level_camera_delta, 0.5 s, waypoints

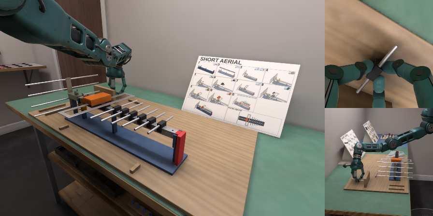R -248 279 877, 0 100 0, 83 0 -56, 15, tips 0 -18 152, 13 7 152, -12 7 150. Base. Camera 315, 2 38 93, 100 -5 0

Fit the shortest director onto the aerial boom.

R500475500500500500485t500510495i496493497m498498500 B500500500
